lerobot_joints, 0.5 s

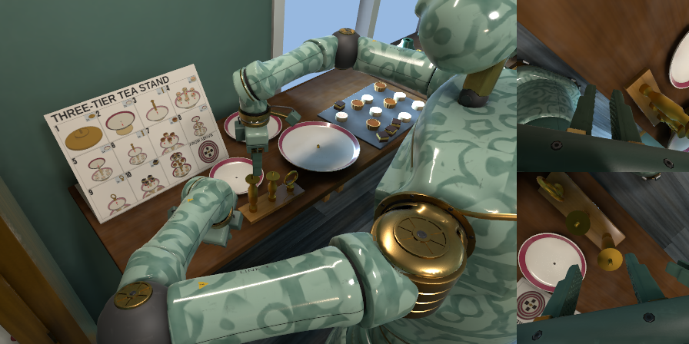R joints 98 13 -87 93 128 -113 -101, 462 -4 174, -2 0 -100, -62 78 1, 52. L joints 99 52 -110 120 96 -56 104, 443 142 85, 14 -39 -91, 31 -85 42, 18. Torso joints 294. Base. Camera 87 555 752, 41 -62 -67, -84 -55 0
{"right_j1.pos": 98.5, "right_j2.pos": 13.1, "right_j3.pos": -87.4, "right_j4.pos": 93.4, "right_j5.pos": 127.5, "right_j6.pos": -113.0, "right_j7.pos": -101.1, "right_grip.pos": 48, "left_j1.pos": 99.4, "left_j2.pos": 51.9, "left_j3.pos": -109.9, "left_j4.pos": 120.0, "left_j5.pos": 95.8, "left_j6.pos": -56.5, "left_j7.pos": 104.4, "left_grip.pos": 17, "t1.pos": 293.7, "forward.pos": 0.0, "left.pos": 0.0, "turn_left.pos": 0.0}

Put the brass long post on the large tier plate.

{"right_j1.pos": 97.4, "right_j2.pos": 10.8, "right_j3.pos": -87.6, "right_j4.pos": 91.6, "right_j5.pos": 125.6, "right_j6.pos": -112.7, "right_j7.pos": -102.2, "right_grip.pos": 48, "left_j1.pos": 99.5, "left_j2.pos": 51.9, "left_j3.pos": -109.9, "left_j4.pos": 120.1, "left_j5.pos": 95.8, "left_j6.pos": -56.5, "left_j7.pos": 104.5, "left_grip.pos": 17, "t1.pos": 293.7, "forward.pos": 0.0, "left.pos": 0.0, "turn_left.pos": 0.0}
